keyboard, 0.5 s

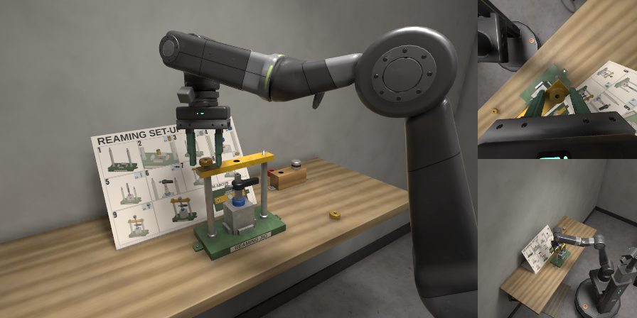R -83 207 554, -2 99 -14, -99 0 14, 48. Base. Camera 435, -1 35 94, 100 4 0

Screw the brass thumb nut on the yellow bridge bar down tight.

> r1 w1 i5 q33 j1
